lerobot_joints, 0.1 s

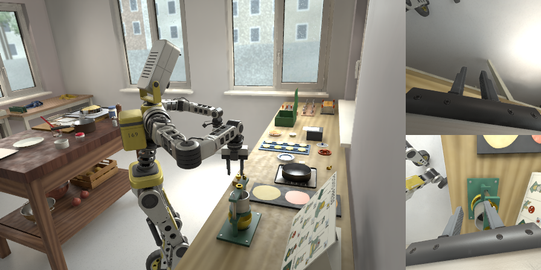R joints 77 83 -76 123 -91 92 -24, 340 -347 224, 0 0 -100, 89 -45 0, 44. L joints 72 48 -83 99 77 -85 20, 450 221 127, 0 0 -100, 52 86 0, 28. Torso joints 457. Base. Camera -54 -1364 807, 23 91 -35, 96 -27 -6
{"right_j1.pos": 77.2, "right_j2.pos": 82.7, "right_j3.pos": -76.1, "right_j4.pos": 122.5, "right_j5.pos": -90.6, "right_j6.pos": 92.1, "right_j7.pos": -23.5, "right_grip.pos": 40, "left_j1.pos": 71.7, "left_j2.pos": 48.2, "left_j3.pos": -83.5, "left_j4.pos": 99.1, "left_j5.pos": 76.8, "left_j6.pos": -84.6, "left_j7.pos": 19.5, "left_grip.pos": 25, "t1.pos": 457.3, "forward.pos": 0.0, "left.pos": 0.0, "turn_left.pos": 0.0}

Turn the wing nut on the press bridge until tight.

{"right_j1.pos": 77.2, "right_j2.pos": 80.2, "right_j3.pos": -75.8, "right_j4.pos": 118.6, "right_j5.pos": -91.1, "right_j6.pos": 92.6, "right_j7.pos": -31.0, "right_grip.pos": 40, "left_j1.pos": 71.7, "left_j2.pos": 48.2, "left_j3.pos": -83.5, "left_j4.pos": 99.1, "left_j5.pos": 76.8, "left_j6.pos": -84.6, "left_j7.pos": 19.6, "left_grip.pos": 25, "t1.pos": 457.3, "forward.pos": 0.1, "left.pos": -0.1, "turn_left.pos": 0.0}
